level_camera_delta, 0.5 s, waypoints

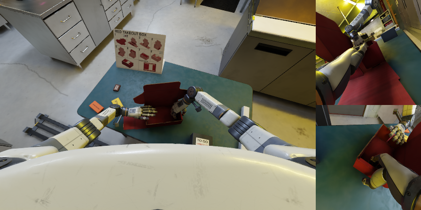R 153 787 335, 17 98 -11, -96 14 -23, 35, tips 16 22 124, 24 73 125, 5 71 125, -12 68 121, -27 72 109. L -83 803 312, 61 78 -11, -79 61 -8, 27, tips 49 -105 75, 27 -142 99, 4 -153 102, -18 -145 97, -40 -124 82. Base. Head 0 62. Camera 1563, 0 88 47, 100 0 0

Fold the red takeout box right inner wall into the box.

R500500500500500500502t500498501i498500500m499500500r499504501l500502499 L500502499499500500502t504501499i500498497r500500500l500502504 B500500500
